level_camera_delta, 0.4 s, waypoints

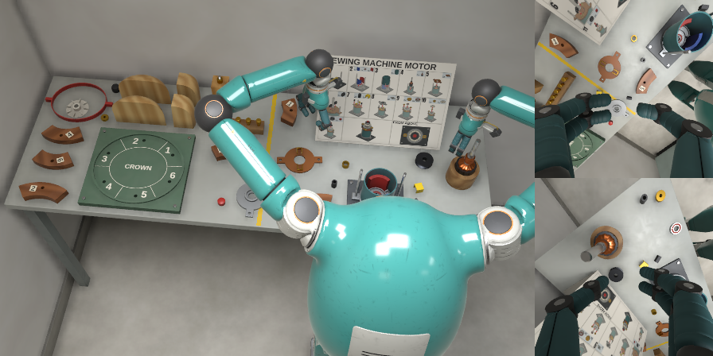R 558 1446 1012, -1 100 1, -58 0 -81, 41, tips 0 -30 145, 12 29 146, -12 28 146. L 119 1363 1041, 0 100 1, 52 1 -86, 30, tips 0 24 130, 12 -23 130, -12 -23 130. Base. Camera 1668, -1 85 53, 100 1 0

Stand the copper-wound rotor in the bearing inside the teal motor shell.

R545492514500500500501t500500500i500500500m500500500 L500500500t500500500i500500500m500500500
